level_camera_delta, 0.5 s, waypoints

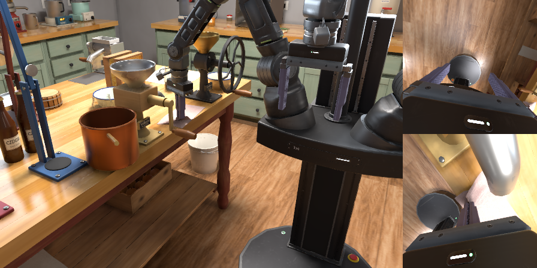R -84 529 1233, 0 100 0, -63 0 78, 3. L 239 281 689, 0 100 0, -86 0 51, 110. Camera 1427, 0 45 89, 100 0 0

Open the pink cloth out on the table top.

R490483539507459506503 L500500500500500500500
